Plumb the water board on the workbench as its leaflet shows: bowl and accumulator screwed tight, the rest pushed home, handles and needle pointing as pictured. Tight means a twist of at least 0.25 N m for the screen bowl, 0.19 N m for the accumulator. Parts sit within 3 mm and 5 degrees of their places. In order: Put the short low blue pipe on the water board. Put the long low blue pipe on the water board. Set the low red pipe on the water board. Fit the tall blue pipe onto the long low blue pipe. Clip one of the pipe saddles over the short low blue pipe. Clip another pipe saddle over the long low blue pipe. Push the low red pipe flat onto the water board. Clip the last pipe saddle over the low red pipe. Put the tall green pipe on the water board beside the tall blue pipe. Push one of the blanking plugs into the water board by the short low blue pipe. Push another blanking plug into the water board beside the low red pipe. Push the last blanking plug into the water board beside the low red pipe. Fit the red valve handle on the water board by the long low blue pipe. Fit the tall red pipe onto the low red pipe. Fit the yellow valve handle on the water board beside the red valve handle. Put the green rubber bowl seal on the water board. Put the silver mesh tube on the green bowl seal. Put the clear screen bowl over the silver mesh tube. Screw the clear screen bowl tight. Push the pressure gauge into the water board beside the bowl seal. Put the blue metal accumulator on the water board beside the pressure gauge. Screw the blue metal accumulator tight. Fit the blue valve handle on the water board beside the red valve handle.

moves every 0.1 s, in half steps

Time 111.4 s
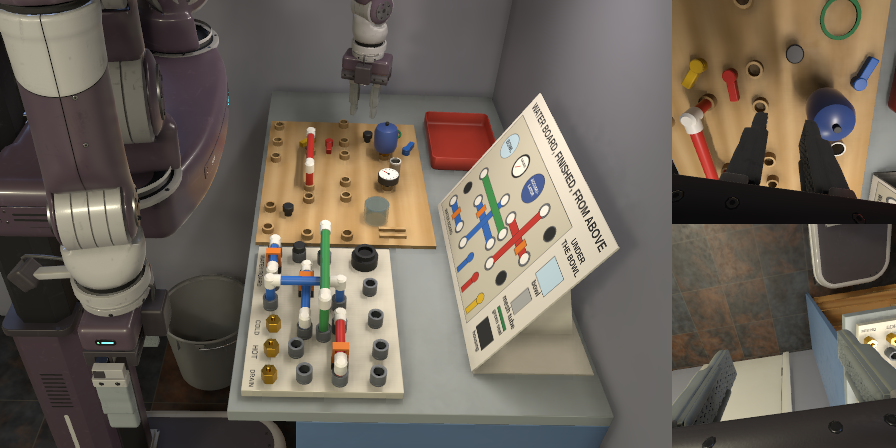C539 R457646363500600500498500600094e456520373 L528677566500600499597500474031e505555548

L527554586504498500500
L517562552
L508556526
L502538512
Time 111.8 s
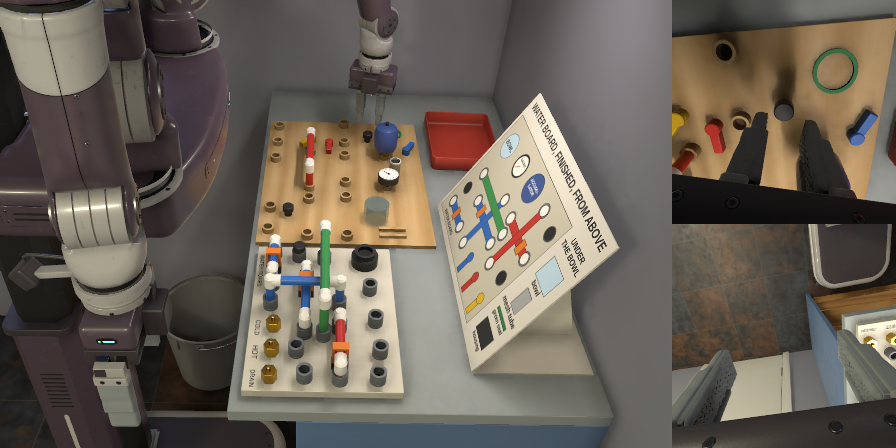C539 R458646363500600500498500600094e456520373 L531689576499600499597501475031e506570555

L498518506
L498504502
hold
hold
hold
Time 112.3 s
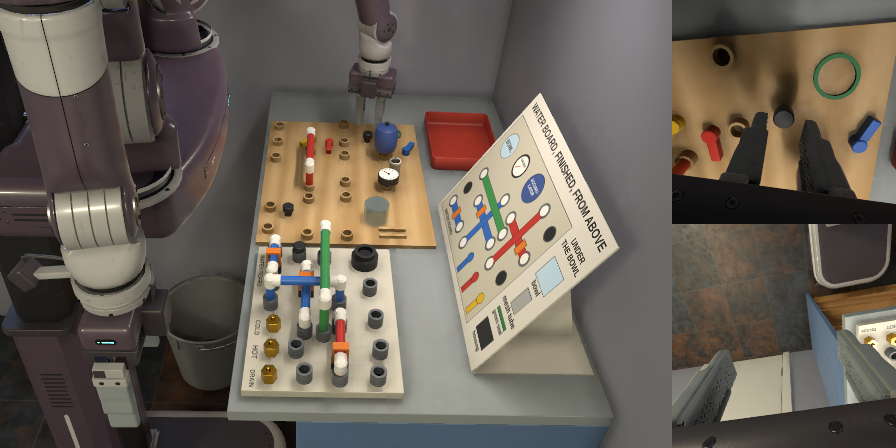C539 R457646363500600500498500600094e456520373 L531691577500600500597500475031e506572555

hold
L498498498
L498498496
hold
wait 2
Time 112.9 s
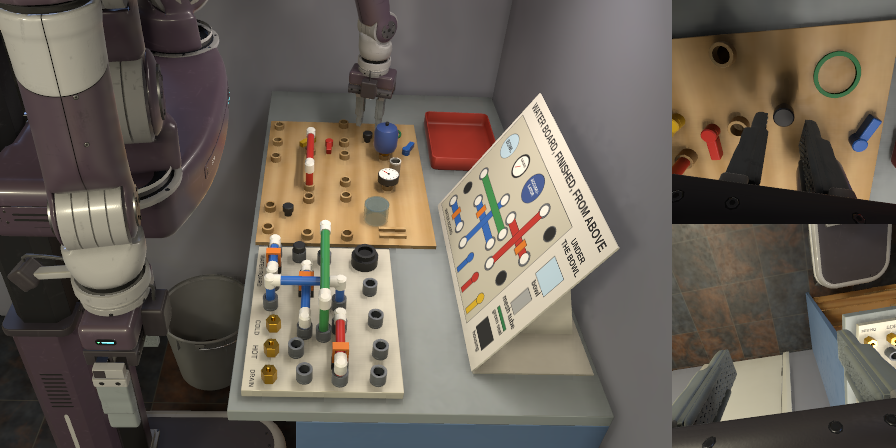C539 R457646363500600500498500600094e456520373 L531691576500600500597500475031e506572555

L498502500500500500510
L498508500
L498520500
L498530500
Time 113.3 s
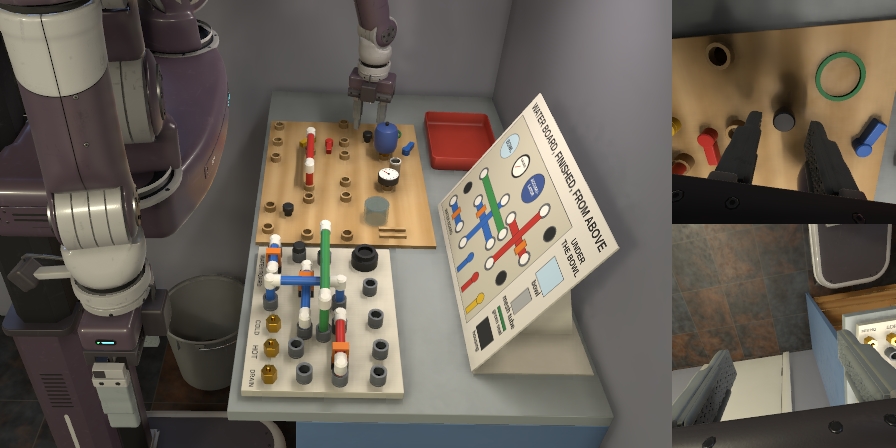C539 R457646363500600500498500600094e456520373 L531693577500600500597500475041e506575556

L498528500
L498520498
L498510500
L498504500
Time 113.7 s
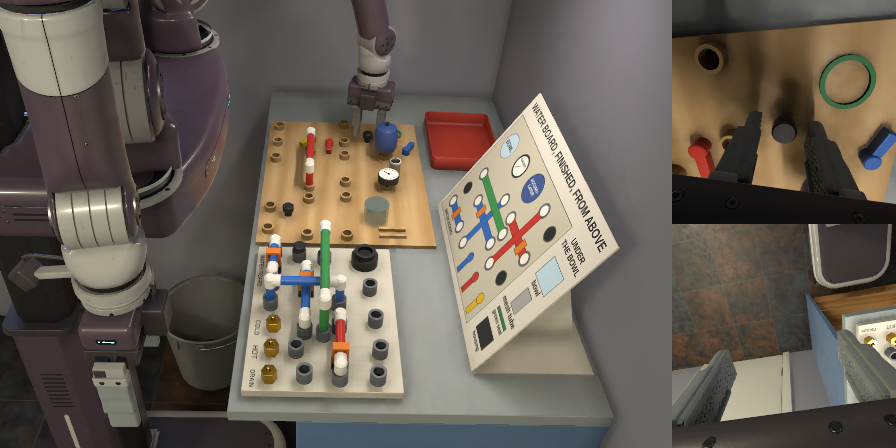C539 R457646363500600500498500600094e456520373 L531698577500600500597500475041e507579556

L498500500
hold
hold
L500498500500500500460
hold
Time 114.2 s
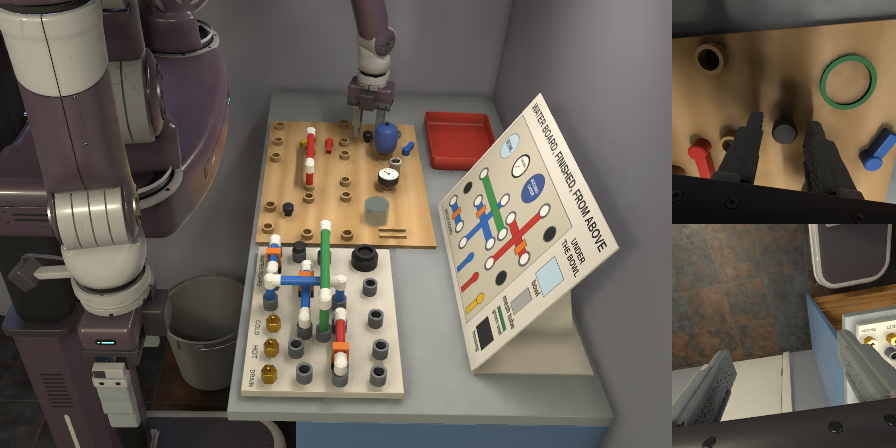C539 R457646363500600500498500600094e456520373 L531698577500600500597500475024e507579556

hold
hold
L498484500
L498460500
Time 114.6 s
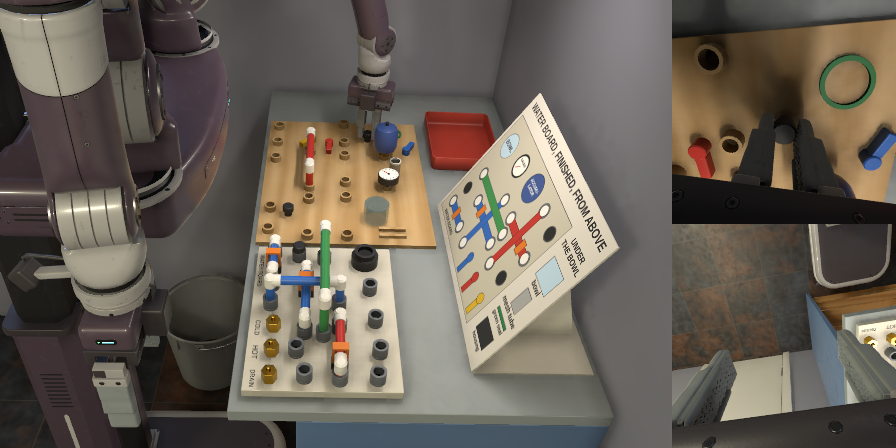C539 R457646363500600500498500600094e456520373 L531698577500600500597500475021e507578556

L496432492
L494406478
L491400452
L485414418
